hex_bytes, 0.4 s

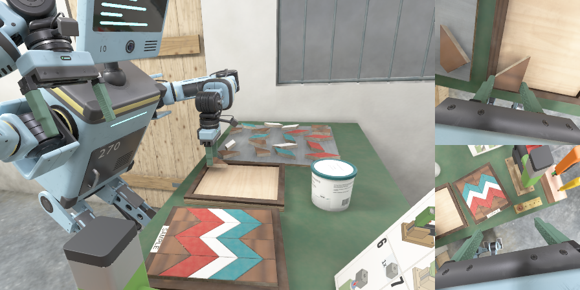R -251 113 451, 27 94 -21, -42 -8 -90, 110. L -46 388 865, -1 100 0, -25 0 -97, 53. Base. Camera 444, -3 36 93, 100 7 0

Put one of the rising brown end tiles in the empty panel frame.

8008008008008008000008048058708008008008A3800800800
